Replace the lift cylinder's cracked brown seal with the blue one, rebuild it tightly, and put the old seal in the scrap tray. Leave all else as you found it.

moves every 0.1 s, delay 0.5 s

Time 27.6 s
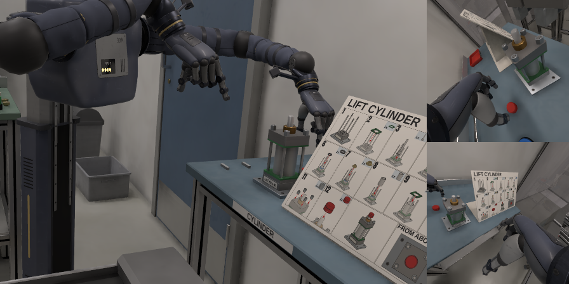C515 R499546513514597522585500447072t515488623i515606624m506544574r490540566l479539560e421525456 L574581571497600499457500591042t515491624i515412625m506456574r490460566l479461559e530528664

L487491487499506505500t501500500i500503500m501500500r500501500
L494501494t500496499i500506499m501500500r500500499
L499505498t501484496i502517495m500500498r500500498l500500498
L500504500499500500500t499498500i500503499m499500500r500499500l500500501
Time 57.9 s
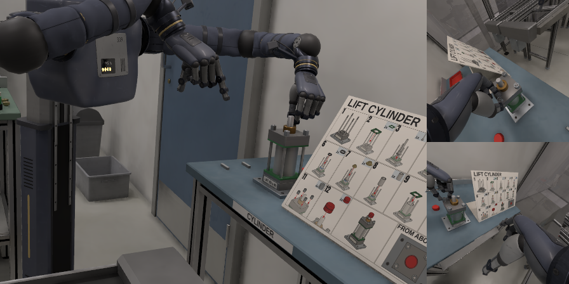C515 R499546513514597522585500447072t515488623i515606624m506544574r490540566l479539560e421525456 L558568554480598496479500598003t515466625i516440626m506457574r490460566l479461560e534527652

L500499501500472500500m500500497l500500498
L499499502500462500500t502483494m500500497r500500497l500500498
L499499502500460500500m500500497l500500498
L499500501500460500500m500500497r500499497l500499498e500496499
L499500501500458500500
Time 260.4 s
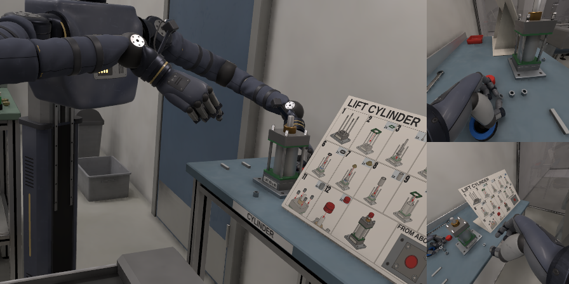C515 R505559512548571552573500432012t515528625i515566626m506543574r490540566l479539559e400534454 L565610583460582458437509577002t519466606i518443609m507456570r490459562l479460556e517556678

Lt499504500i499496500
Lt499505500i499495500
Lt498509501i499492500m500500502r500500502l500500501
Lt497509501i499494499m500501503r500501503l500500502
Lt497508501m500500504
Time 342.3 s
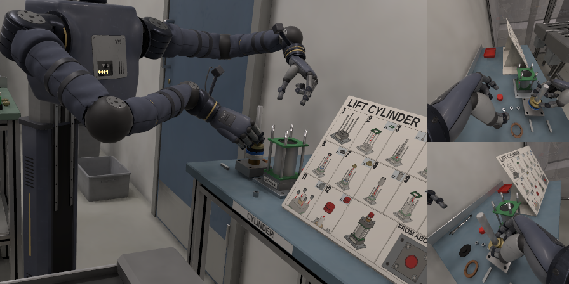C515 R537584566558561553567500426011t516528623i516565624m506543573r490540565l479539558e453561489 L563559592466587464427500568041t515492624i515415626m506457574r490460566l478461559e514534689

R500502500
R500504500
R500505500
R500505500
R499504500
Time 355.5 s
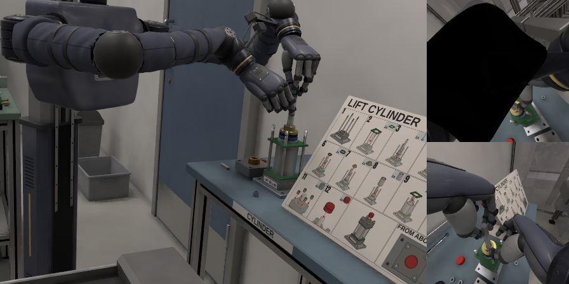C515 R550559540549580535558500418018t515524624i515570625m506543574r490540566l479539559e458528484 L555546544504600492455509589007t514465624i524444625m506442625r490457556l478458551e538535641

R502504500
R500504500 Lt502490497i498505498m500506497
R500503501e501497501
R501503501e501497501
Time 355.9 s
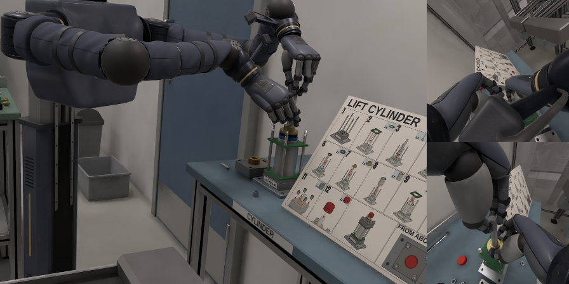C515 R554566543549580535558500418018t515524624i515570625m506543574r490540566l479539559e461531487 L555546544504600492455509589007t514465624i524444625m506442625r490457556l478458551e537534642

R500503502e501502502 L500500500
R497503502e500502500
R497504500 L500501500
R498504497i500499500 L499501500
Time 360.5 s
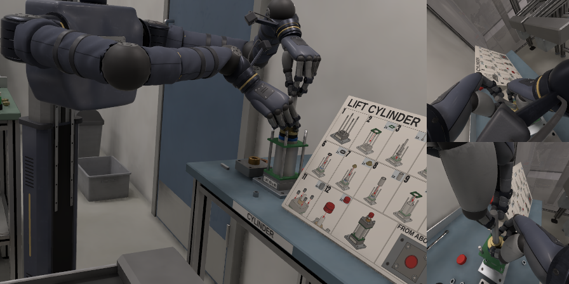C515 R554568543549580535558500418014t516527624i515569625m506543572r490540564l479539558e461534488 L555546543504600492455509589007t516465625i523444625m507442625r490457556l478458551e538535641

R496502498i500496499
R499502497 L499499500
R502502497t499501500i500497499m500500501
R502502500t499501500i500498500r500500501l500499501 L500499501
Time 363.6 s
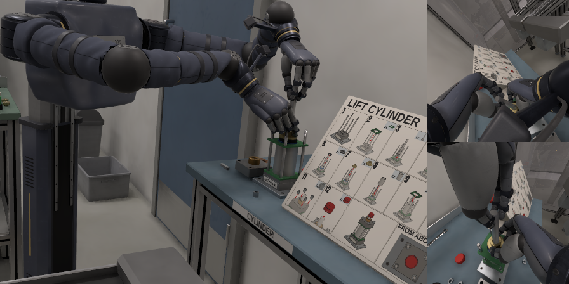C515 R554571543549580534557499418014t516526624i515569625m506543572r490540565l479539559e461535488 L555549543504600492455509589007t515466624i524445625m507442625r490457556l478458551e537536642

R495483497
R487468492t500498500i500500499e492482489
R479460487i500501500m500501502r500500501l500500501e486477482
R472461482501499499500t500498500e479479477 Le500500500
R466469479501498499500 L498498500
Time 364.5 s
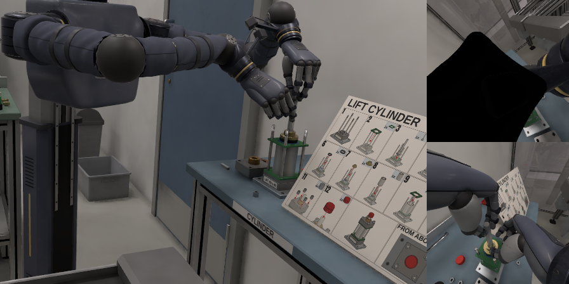C515 R549559540550580535557500418016t515525624i515569625m507543573r490540565l479539559e457528483 L555549543504600492455509589007t515465624i524445625m507442625r490457556l478458551e537535642

R454511474503493497500e435512473 L499506501
R456511475503493497500e433510479 L499507501t501489496m499507496
R463509479502494497500 L499510501
R471508484502495498500 L500513501
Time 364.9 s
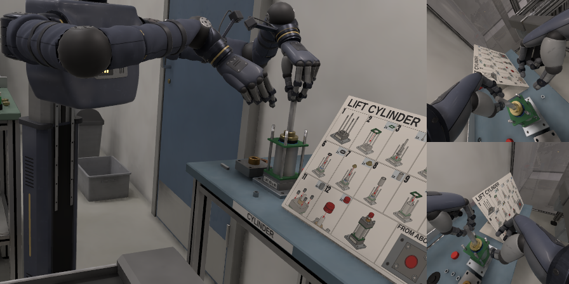C515 R531552528550577540563500422018t515524624i515570625m507544574r490540566l478539560e436529465 L555549543504600492455509589007t515465624i524445625m507442625r490457556l478458551e537536642

R482505490502497499500 L500514501
R490502495 L500513501
R496500498500499500500 L500510500
L500507500
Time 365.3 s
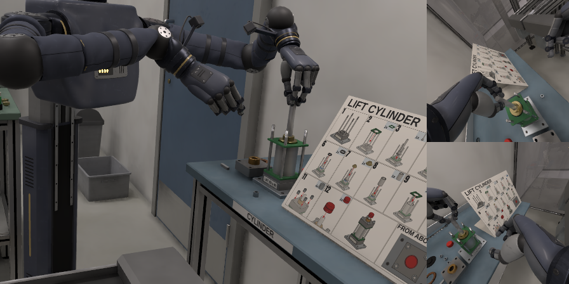C515 R512557516549572548570500429018t515524624i515570625m507544574r490540566l478539560e410533455 L555553543504600492455509589007t515465624i524445625m506442625r490457556l478458551e537538644

L499506500
L499506501
L499505501
L500503500
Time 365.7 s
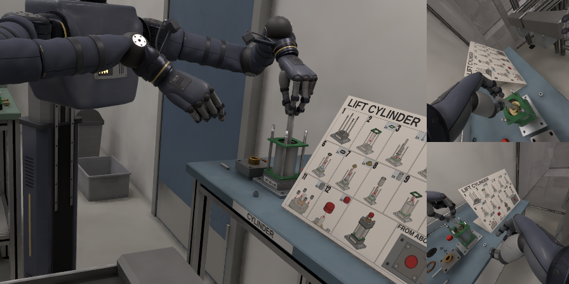C515 R505559512548571552573500432018t515524624i515570625m507544574r490540566l478539560e400534454 L555559544504600492455509589007t515465624i524445625m506442625r490457556l478458551e536541645

R499500501
hold
hold
hold
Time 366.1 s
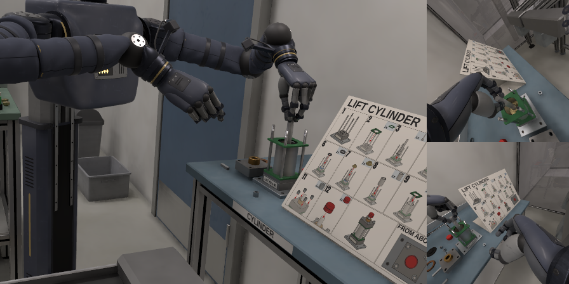C515 R505559512548571552573500432018t515524624i515570625m507544574r490540566l478539560e400534454 L555562544504600492455509589007t515465624i524445625m506442625r490457556l478458551e536542645

L500500501t500495498i500501499m500504498
Lt500500501i500501500m500501500
L499500500t500501500i500498500m500498500
Lt500502500i500497500m500497500
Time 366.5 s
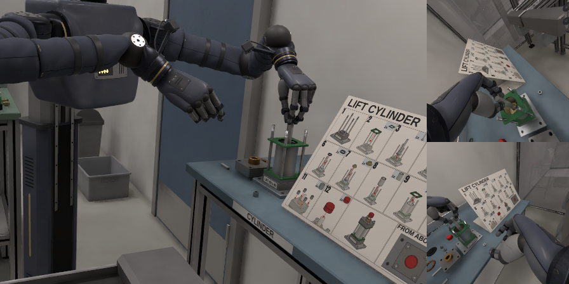C515 R505559512548571552573500432018t515524624i515570625m507544574r490540566l478539560e400534454 L555564544504600492455509589007t515465624i524445625m506442625r490457556l478458551e536543645

Lt500503499i500495500m500496500
Lt500508499i500489500m500492500r500501502l500501501
Lt500515500i500482500m500484500r500504504l501503503
Lt500515500i500482500m500484500r500501505l500501504
Lr500501503l501501503
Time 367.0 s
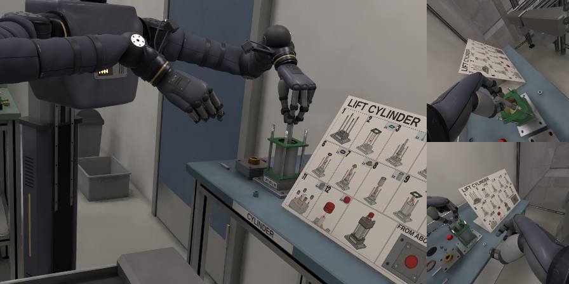C515 R505559512548571552573500432018t515524624i515570625m507544574r490540566l478539560e400534454 L555563544504600492455509589010t515467625i524444625m506441625r490457556l478458551e536543645

Lt500505500r500499505l500499504
Ll501501504
Ll501501504
Lr500500502
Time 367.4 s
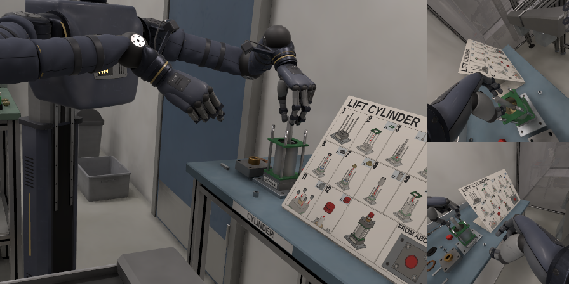C515 R505559512548571552573500432018t515524624i515570625m507544574r490540566l478539560e400534454 L555564544504600492455509589035t515478624i524429625m506428625r490459558l478460553e536543645

hold
L500493500503500501500r500501501
L501481499507500503500r500501501
L500476507507500503500
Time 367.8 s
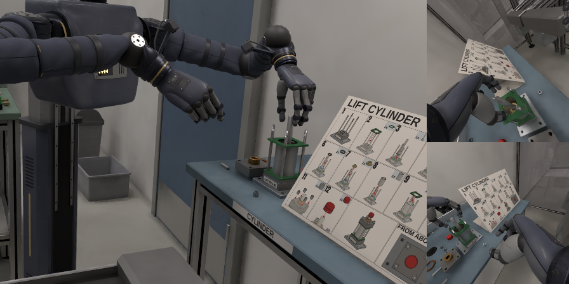C515 R505559512548571552573500432018t515524624i515570625m507544574r490540566l478539560e400534454 L555564544504600492455509589050t515486624i524421625m506421625r490459564l479461559e536543645

L500482524504500502500
L500490535
L500496536
L500499527e495495525
L500500514
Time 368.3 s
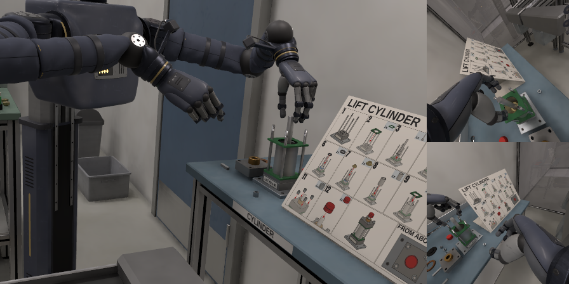C515 R505559512548571552573500432018t515524624i515570625m507544574r490540566l478539560e401534454 L555560544502600497455504589050t515486624i524421625m506421625r490459566l479461559e537540642

R500500498 L500500505
L499500502
hold
L500500501
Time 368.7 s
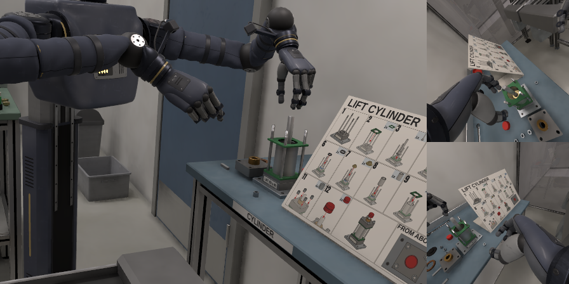C515 R505559513548571552573500432018t515524624i515570625m507544574r490540566l478539560e400534454 L554555556500600500455500589050t515486624i524421625m506421625r490460566l479461559e535538651

hold
hold
L489504505t500504500i500496500m500495500
L477509511t500513500i500487500m500487500
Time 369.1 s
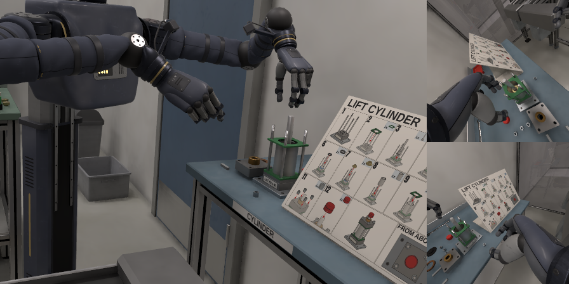C515 R505559512548571552573500432018t515524624i515570625m507544574r490540566l478539560e401534454 L554555560500600500455500589050t515486624i524421625m506421625r490460566l479461559e534537656

L468515516t500519500i500481500m500481500
L466523517
L475535512m500492500
L488545506
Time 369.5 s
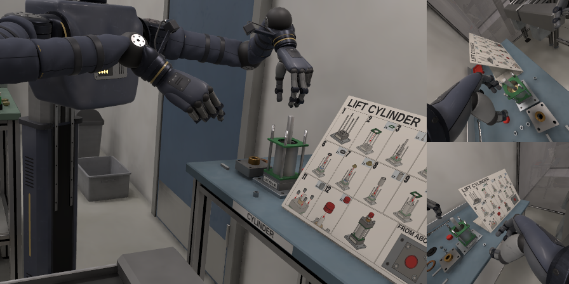C515 R505559512548571552573500432018t515524624i515570625m507544574r490540566l478539560e401534454 L553555560500600500455500589050t515486624i524421625m506421625r490460566l479461559e534537657

L496550502
L499549500
L500542500500501500500
L500533501
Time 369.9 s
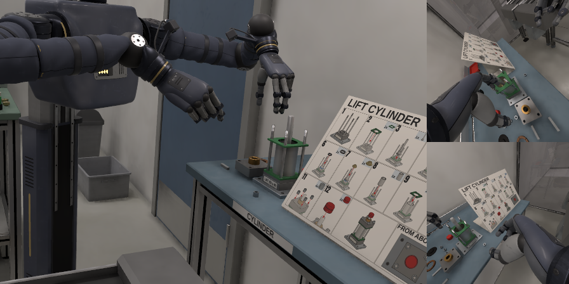C515 R505559512548571552573500432018t515524624i515570625m507544574r490540566l478539560e401534454 L541561566500600500455500589085t515503624i524403625m506403625r490460566l479461559e531539664

L500521500
L500511500
L500504500
hold
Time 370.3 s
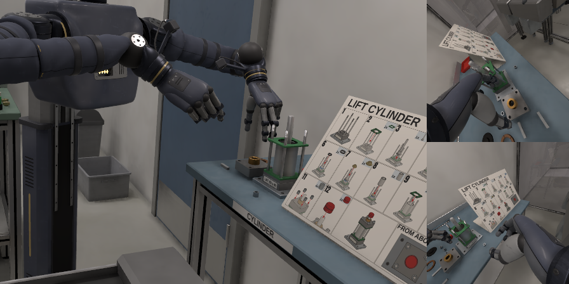C515 R505559512548571552573500432018t515524624i515570625m507544574r490540566l478539560e401534454 L538584567500600500455500589090t515505624i524401625m506401625r490460566l479461559e526547669

hold
hold
hold
L500507500
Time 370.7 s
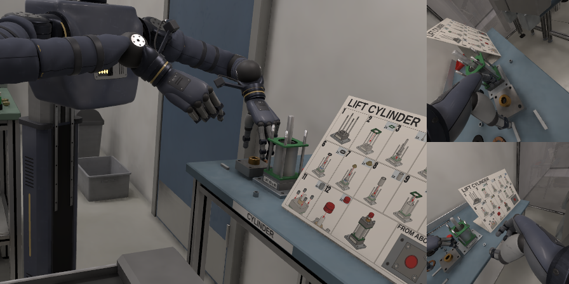C515 R505559512548571552573500432018t515524624i515570625m507544574r490540566l478539560e401534454 L538593567500600500456500590090t515506624i524401625m506401625r490460566l479461559e525549670

L500515500
L499518500e499503500
L500517500
L500515500
L499512500
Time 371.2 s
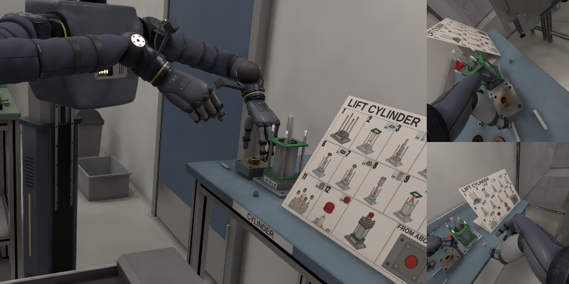C515 R505559512548571552573500432018t515524624i515570625m507544574r490540566l478539560e401534454 L538593567500600500456500590090t515506624i524401625m506401625r490460566l479461559e525549670

L500507500
L500504500
hold
hold
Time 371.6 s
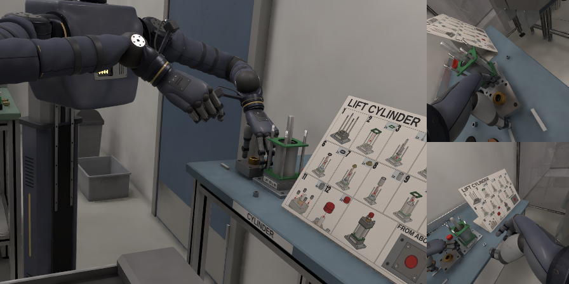C515 R505559512548571552573500432018t515524624i515570625m507544574r490540566l478539560e401534454 L538601567500600500456500590090t515506624i524401625m506401625r490460566l479461559e525552670

hold
Lt500494500i500506500m500505500
hold
Lt500494500i500506500m500505500
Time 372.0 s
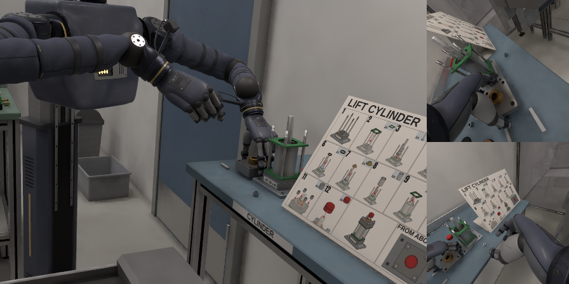C515 R505559512548571552573500432018t515524624i515570625m507544574r490540566l478539560e401534454 L538603567500600500456500590090t515506624i524401625m506401625r490460566l479461559e524553670

Lt500494500i500506500m500505500
Lt500494500i500501500m500505500
L500500500t500494500m500505500
Lt500492501i499505501m500503500
Lt501476499i499515500m500511499r500500498l500499498
Lt502461494i499521499m500519497r500500497l501500497
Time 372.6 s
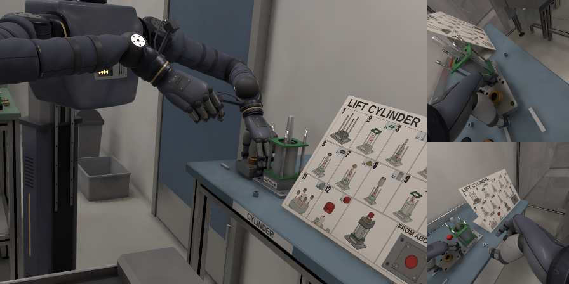C515 R505559512548571552573500432018t515524624i515570625m507544574r490540566l478539560e401534454 L538603567500600500456500590078t515500624i524407625m506406625r490460566l479461559e524553670

Lt503456491i499523498m499521496l501500497
Lt503456491m499521497r500500497l501500497
Li498523499r500500497
Ll500500498
Lm499522496r500500497l500500498
hold
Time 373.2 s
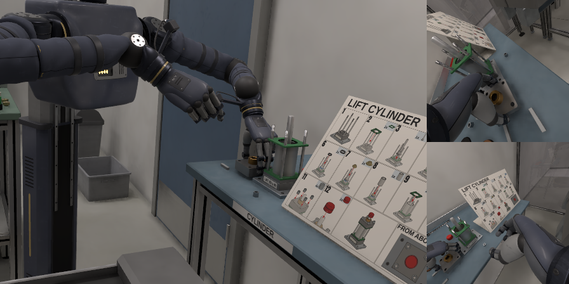C515 R505559512548571552573500432018t515524624i515570625m507544574r490540566l478539560e401534454 L538603567500600500456500590070t515495624i524410625m507409625r490460564l479461558e524553670

L500495500r500499497l500499498
L500486500
L500472499
L500457500i499524498r499499499l500499499
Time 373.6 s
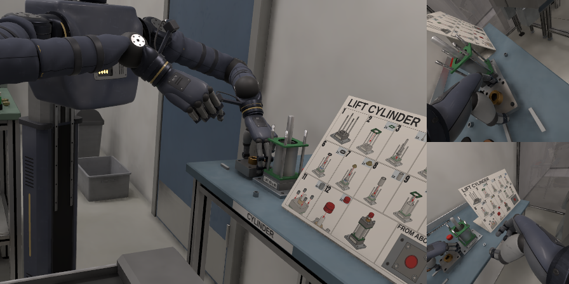C515 R505559512548571552573500432018t515524624i515570625m507544574r490540566l478539560e401534454 L538603567500600500456500590070t515494625i524410625m506409625r490460561l479461554e524553670

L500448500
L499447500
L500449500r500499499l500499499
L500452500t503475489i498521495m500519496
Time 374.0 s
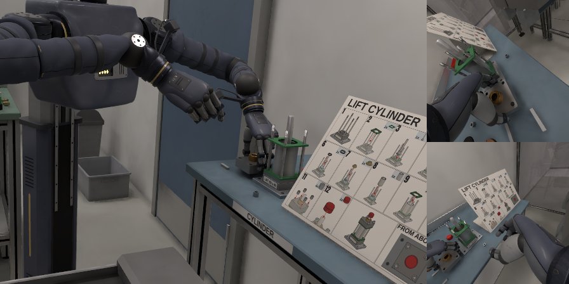C515 R505559512548571552573500432018t515524624i515570625m507544574r490540566l478539560e401534454 L538598567500600500456500590070t515494625i524409625m506409625r490459558l479460552e525551670

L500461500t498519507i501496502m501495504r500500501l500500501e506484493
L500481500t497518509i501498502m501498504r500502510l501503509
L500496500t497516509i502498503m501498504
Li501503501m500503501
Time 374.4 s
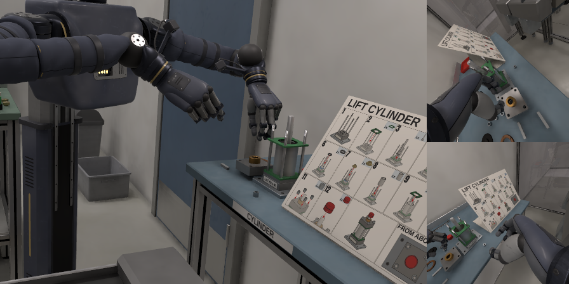C515 R505559512548571552573500432018t515524624i515570625m507544574r490540566l478539560e401534454 L538578567500600500456500590013t517458619i523431624m505429622r490458557l478459551e527545669

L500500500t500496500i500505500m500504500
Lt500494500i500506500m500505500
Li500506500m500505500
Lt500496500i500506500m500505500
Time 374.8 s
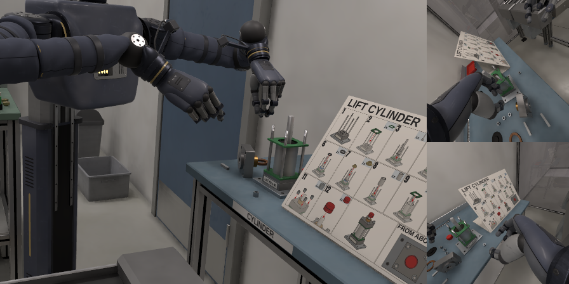C515 R505559512548571552573500432018t515524624i515570625m507544574r490540566l478539560e401534454 L538565567500600500456500590019t515466623i523433625m506431625r490460562l479461556e529539667

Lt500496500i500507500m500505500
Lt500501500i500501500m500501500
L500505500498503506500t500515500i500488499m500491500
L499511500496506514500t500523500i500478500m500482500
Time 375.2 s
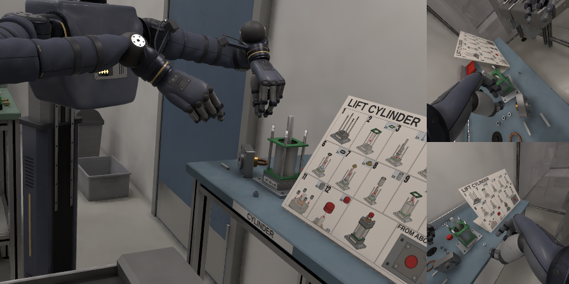C515 R505559512548571552573500432018t515524624i515570625m507544574r490540566l478539560e401534454 L538565567500600500456500590010t515463624i524440626m506437625r490460566l479461560e529540666

L499518501495509522500t500528500i500474500m500477500
L499523501494511527500t500528500i500473500m500474500
L499525500492512530500t500526500i500475500m500475500
L499525500491512530500t500518499
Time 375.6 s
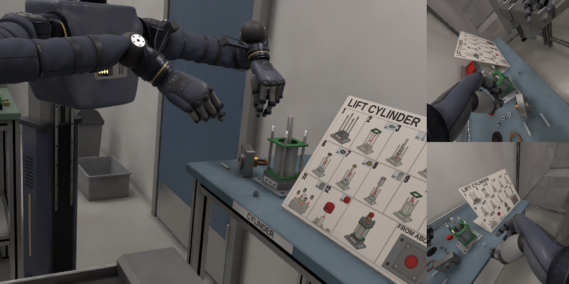C515 R505559512548571552573500432018t515524624i515570625m507544574r490540566l478539560e401534454 L538566567497600499457499590007t515463625i524443626m506439625r490460566l479461560e529540667

L499522500493511526500i500492499
L498518499494509521500
L498512499496506514500
L498507500498503507500
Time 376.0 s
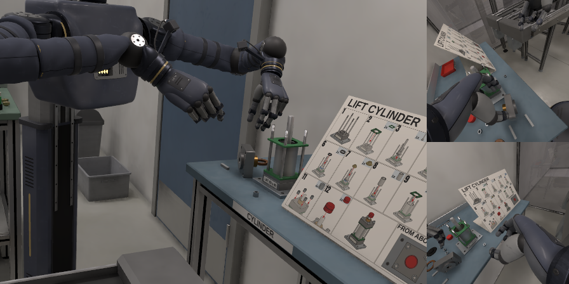C515 R505559512548571552573500432018t515524624i515570625m507544574r490540566l478539560e401534454 L536575567459591492473496596075t515498625i524408626m506408626r490460566l479461560e527546669

L499502500500501503500
hold
L500500500500500500500
hold
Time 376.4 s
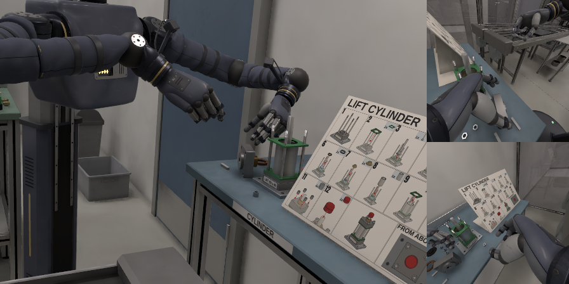C515 R505559512548571552573500432018t515524624i515570625m507544574r490540566l478539560e401534454 L534582567432573491487500599092t515507624i524400625m506400626r490460566l479461560e527555664

hold
L500506500
L500513500
L499519500
L499522500
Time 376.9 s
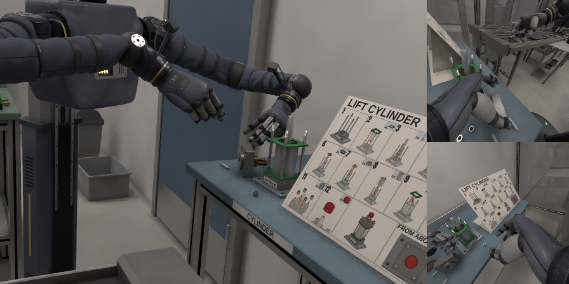C515 R505559512548571552573500432018t515524624i515570625m507544574r490540566l478539560e401534454 L534583567430571491488500599092t515507624i524400625m506400625r490460566l479461560e527556663

L500521500
L500519500
L500516500500499500500
L500514500
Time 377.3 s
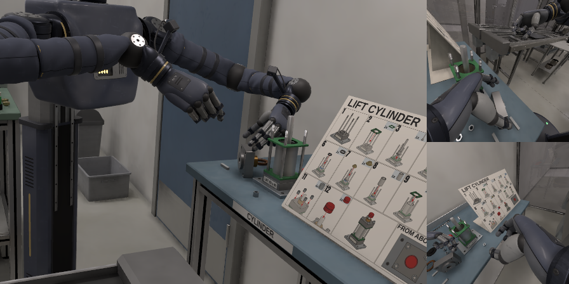C515 R505559512548571552573500432018t515524624i515570625m507544574r490540566l478539560e401534454 L534586567430571491488500599092t515507624i524400625m506400625r490460566l479461560e526557663

L500511500
L499508501
hold
hold
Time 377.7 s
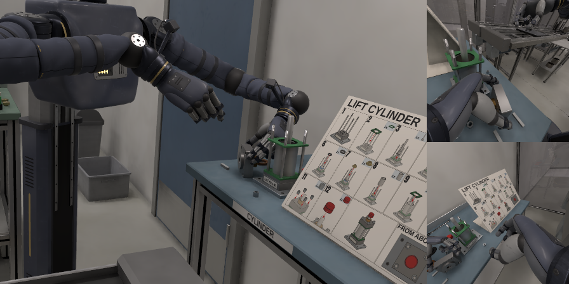C515 R505559512548571552573500432018t515524624i515570625m507544574r490540566l478539560e401534454 L534595567430570491488500599092t515507624i524400625m506400625r490460566l479461560e525560662

hold
Lt500494500i500505500m500504500
hold
Lt500494500i500505500m500505500
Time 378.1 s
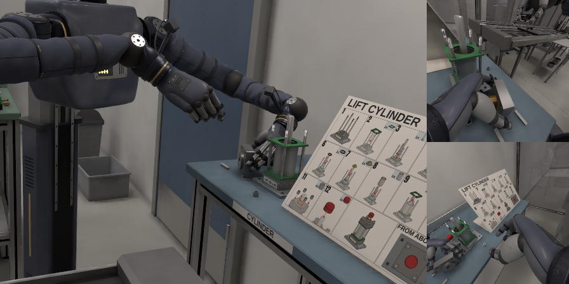C515 R505559512548571552573500432018t515524624i515570625m507544574r490540566l478539560e401534454 L534600567430570491487500599092t515507624i524400625m506400625r490460566l479461560e524562662

Lt500494500i500505500m500505500
Lt500494500i500505500m500505500
Lt500494500i500505500m500505500
L500500500t500494500i499500500m500505500
Lt500491501i499504501m500504500r500500499l500500499
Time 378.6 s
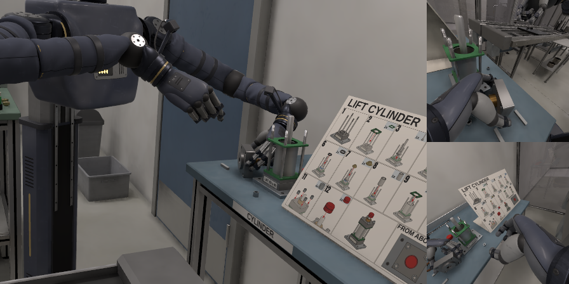C515 R505559512548571552573500432018t515524624i515570625m507544574r490540566l478539560e401534454 L534599567430571491487500599082t515501624i524405625m506404625r490460566l479461560e524562662

Lt501475499i499513501m500511499r500500497l500499498
Lt502460493i499521499m499519497l501500497
Lt503457491i499523498m499521496r500500497l501499497
Lt503457491i499523498m499521496r500500497
Lr500500497l501500498
Lr500500497l500500498
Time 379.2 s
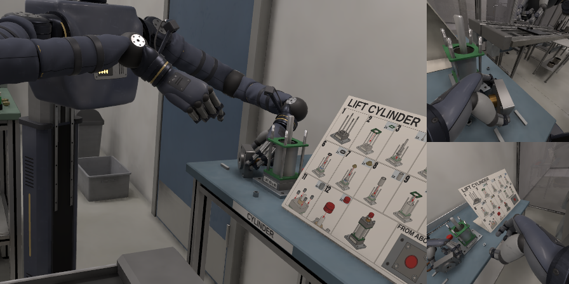C515 R505559512548571552573500432018t515524624i515570625m507544574r490540566l478539560e401534454 L534599567430571491487500599072t515495624i524408626m506408626r490460566l479461559e524562662

Ll500500498
L500497500m500521497r500499497l500500498
L500493500
L499487499501499494500r500499498l500499498e503488506
L495483498503497484500
L491483497505494474500
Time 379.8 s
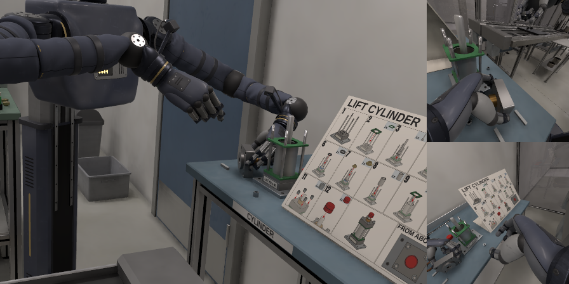C515 R505559512548571552573500432018t515524624i515570625m507544574r490540566l478539560e401534454 L534599567430571491487500599070t515494625i524409625m506409625r490460561l479461555e524562662

L489488496506493467500i498523499r500499499l500499499
L488492495506493464500
L487495494507493464500
L488498494508493464500r499499499
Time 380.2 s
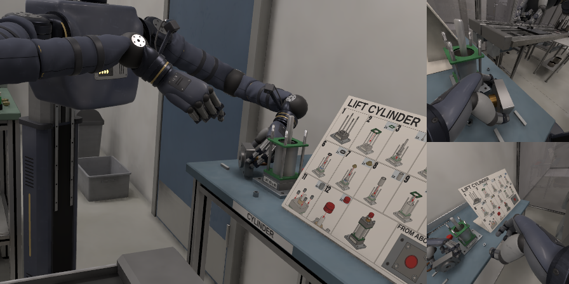C515 R505559512548571552573500432018t515524624i515570625m507544574r490540566l478539560e401534454 L534596567435575492486499599070t514494625i524409625m506409625r490459558l479460552e525558665

L488502493509493463500
L489506492511493463500
L489509492512492464500
L490509492512492466500
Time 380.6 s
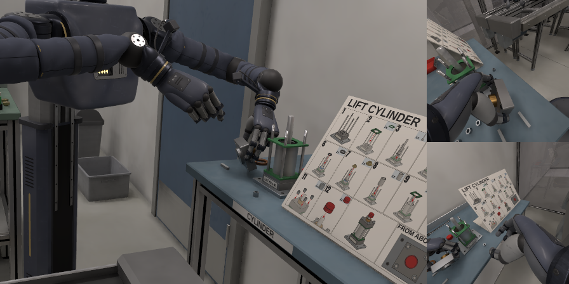C515 R505559512548571552573500432018t515524624i515570625m507544574r490540566l478539560e401534454 L531593565479598497475497597070t514494625i524409625m506409625r490458557l478459551e526550668

L491508494510493472500
L493506496508495479500
L496504498506497487500
L498502499503499493500
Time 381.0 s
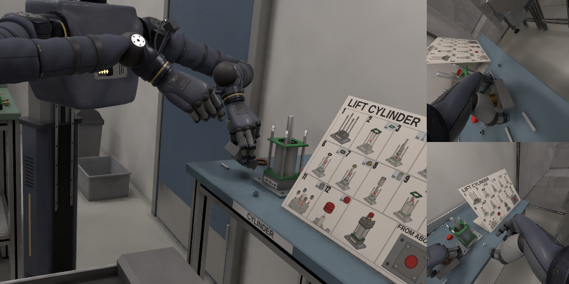C515 R505559512548571552573500432018t515524624i515570625m507544574r490540566l478539560e401534454 L528595562531594514464498593070t516494625i524409625m507409625r490458556l478459551e530557651

hold
hold
hold
hold
